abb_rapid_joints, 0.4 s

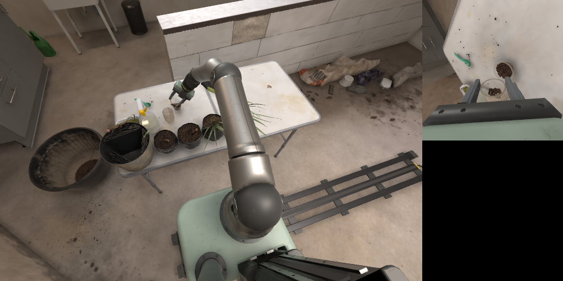R joints 10 76 16 57 31 45 -2, 747 106 701, 17 59 -79, -39 -70 -60, 55. Torso joints 480. Base. Camera -4 130 1475, 48 -15 -86, -31 -95 0
MoveAbsJ [9.9,76.3,16.4,57.0,31.0,44.7,-2.2], vmax, fine, tool0;
g_MoveTo 55.0;
Set_torso [480.0];
Set_base [0.0,0.0,0.0];

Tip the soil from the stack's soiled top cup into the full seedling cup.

MoveAbsJ [8.5,77.3,13.4,55.4,34.9,45.6,13.1], vmax, fine, tool0;
g_MoveTo 53.0;
Set_base [0.0,0.2,0.0];
